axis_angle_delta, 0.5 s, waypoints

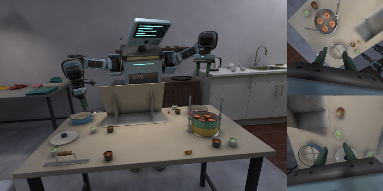R 561 -399 986, -2 13 -99, 99 14 0, 50. L 557 317 1128, 9 -10 -99, -79 -61 -1, 49. Base. Camera 1430 -129 1287, -95 9 -29, 11 99 -5

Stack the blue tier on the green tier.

right position: 0.0 0.0 0.0; rotation: 0.84 -0.25 0.48 0.1
left position: 0.0 0.0 0.0; rotation: 0.85 -0.27 0.45 0.1
base: -4.9 -4.4 -11.6
